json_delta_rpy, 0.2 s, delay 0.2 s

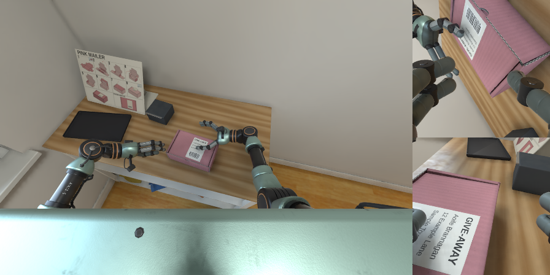R 518 28 107, 17 95 -25, 98 -13 16, 110, tips 0 -64 145, 12 63 146, -12 63 147. L 413 209 157, 29 -78 -56, -1 58 -81, 50, tips 0 34 146, 12 -33 147, -12 -33 147. Base. Head 0 60. Camera 119 1 770, 50 0 -86, 0 -100 0

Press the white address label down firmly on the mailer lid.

{"right": {"position": {"x": -1.3, "y": -4.7, "z": -7.9}}}
